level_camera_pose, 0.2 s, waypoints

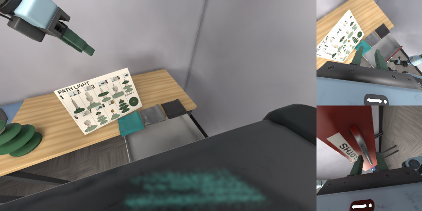R 135 729 99, -82 28 50, 14 95 -30, 37. L -206 114 310, 28 83 49, 87 1 -50, 35. Base. Head -17 49. Camera 1433, 0 75 66, 100 0 0
R534682275418528550514595470037 L448529328528583549587501450035 B500500500 E500500

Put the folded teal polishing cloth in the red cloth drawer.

R537681273418528549514594470040 E501499
